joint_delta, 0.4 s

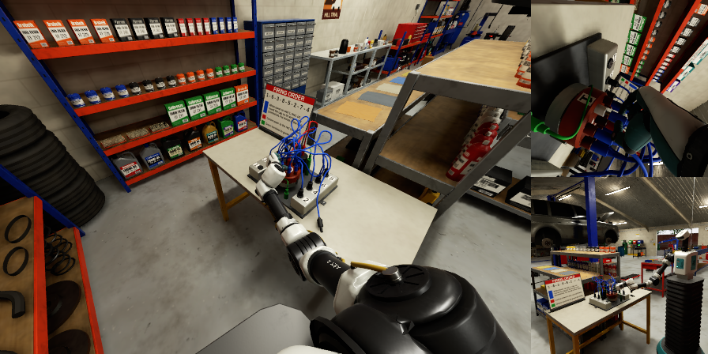R joints 30 12 60 -41 -38 -20, 633 -472 164, 20 -89 -41, 97 25 -7, 3, tips 17 33 106, 18 58 108, 7 45 63, -10 43 56, -22 42 51. Torso joints 435. Base. Head -30 42. Camera 65 -46 725, 64 -37 -67, -50 -87 0

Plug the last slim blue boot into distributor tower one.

R469518538619540429497t503522487i506476479m500500500r500500500l500500500 B500500500
